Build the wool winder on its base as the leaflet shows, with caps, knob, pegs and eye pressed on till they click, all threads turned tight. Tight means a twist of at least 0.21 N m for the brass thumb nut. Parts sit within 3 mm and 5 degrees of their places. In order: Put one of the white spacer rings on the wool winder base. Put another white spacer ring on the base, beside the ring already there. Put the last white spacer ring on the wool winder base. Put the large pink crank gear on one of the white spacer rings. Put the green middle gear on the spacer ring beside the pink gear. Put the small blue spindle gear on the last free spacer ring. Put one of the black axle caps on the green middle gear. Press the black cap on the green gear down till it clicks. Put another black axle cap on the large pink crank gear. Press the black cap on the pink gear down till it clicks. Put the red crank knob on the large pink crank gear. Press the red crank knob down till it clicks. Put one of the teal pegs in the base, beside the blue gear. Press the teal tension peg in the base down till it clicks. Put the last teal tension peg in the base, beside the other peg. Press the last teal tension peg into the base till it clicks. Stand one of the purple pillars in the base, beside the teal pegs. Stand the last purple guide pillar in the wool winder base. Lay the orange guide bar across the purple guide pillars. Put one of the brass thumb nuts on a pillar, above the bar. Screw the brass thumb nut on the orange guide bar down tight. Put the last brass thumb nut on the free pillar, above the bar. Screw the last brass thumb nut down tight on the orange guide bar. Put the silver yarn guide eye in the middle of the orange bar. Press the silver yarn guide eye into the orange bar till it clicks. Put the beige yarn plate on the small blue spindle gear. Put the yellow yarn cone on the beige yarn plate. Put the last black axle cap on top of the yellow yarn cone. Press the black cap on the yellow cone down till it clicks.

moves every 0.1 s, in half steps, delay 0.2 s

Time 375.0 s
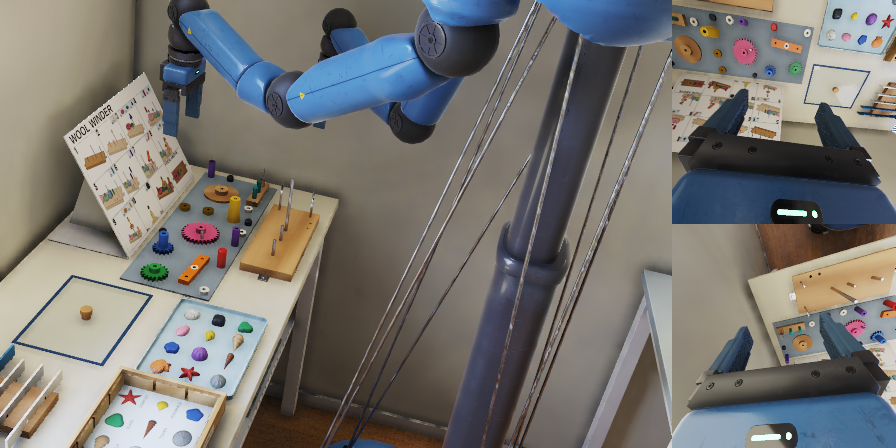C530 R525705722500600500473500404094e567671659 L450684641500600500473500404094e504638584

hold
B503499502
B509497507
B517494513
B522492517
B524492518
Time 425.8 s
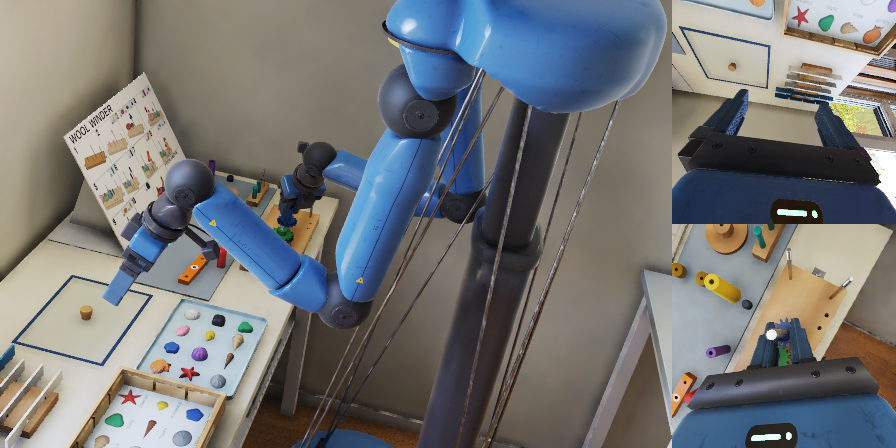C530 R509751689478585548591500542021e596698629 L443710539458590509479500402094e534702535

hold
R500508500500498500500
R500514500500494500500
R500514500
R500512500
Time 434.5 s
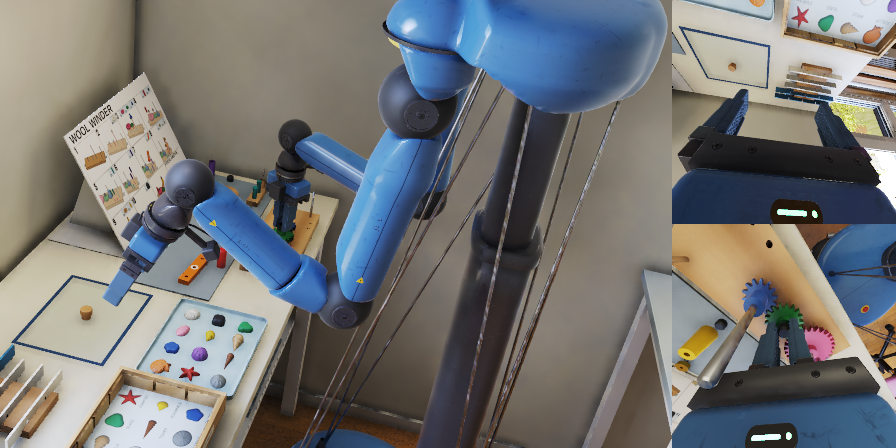C530 R507756676500600500575500433017e577703636 L443710539458590509479500402094e534702535

R500496500
R500484500
R499474501
R499478501
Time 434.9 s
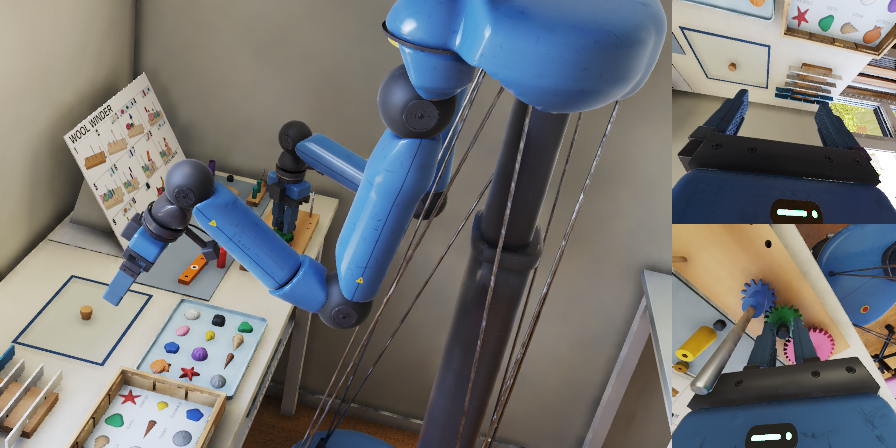C530 R508756676500600500575500433026e577703636 L443710539458590509479500402094e534702535

R500486500
R500492500
hold
hold
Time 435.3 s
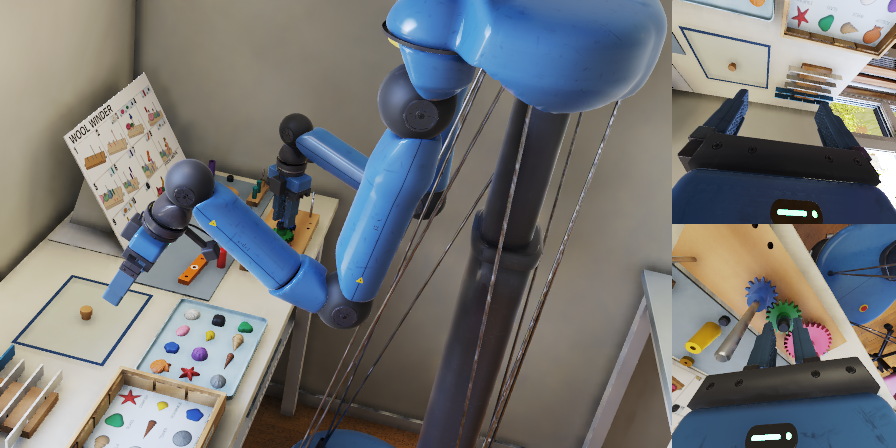C530 R507752676500600500575500433026e576703636 L443710539458590509479500402094e534702535

R500500500500500500474
hold
hold
hold
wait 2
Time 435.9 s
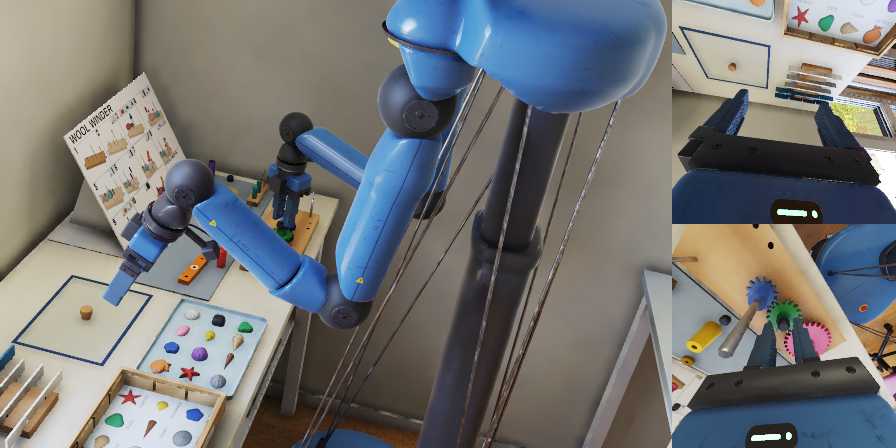C530 R507751676500600500575500433020e576703636 L443710539458590509479500402094e534702535

hold
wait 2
R501504499
R501510499
R500516500
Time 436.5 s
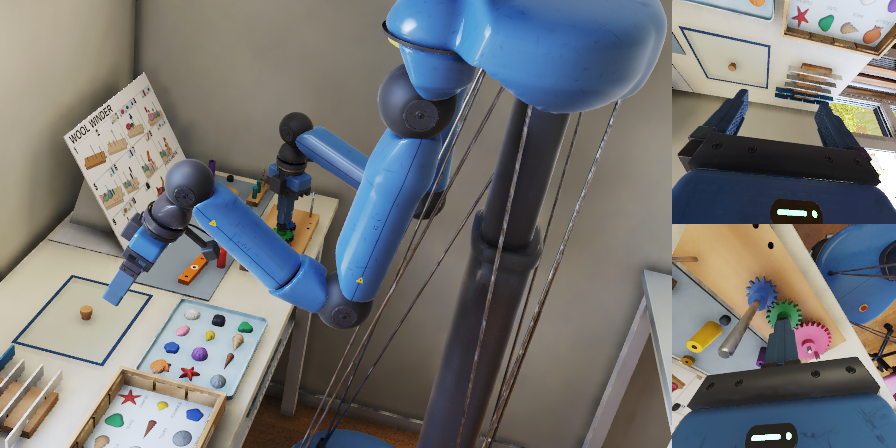C530 R507751676500600500575500433000e576703636 L443710539458590509479500402094e534702535

R500518500
R500526500
R500532500
hold
